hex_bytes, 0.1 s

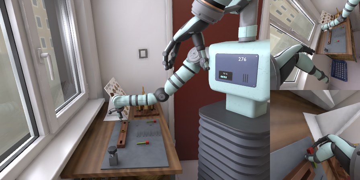R -137 532 1116, 22 98 -2, -26 7 96, 13, tips 23 18 104, 18 60 106, 5 28 66. L 124 63 417, 0 100 0, 72 0 -70, 81, tips 13 10 103, 18 -89 104, 3 -90 105. Base. Camera 557, -2 27 96, 100 8 0

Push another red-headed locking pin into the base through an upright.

800800800800800800EB37F38288068077DA7F9800800800800800800800800800000800800800800800800800800800800800800
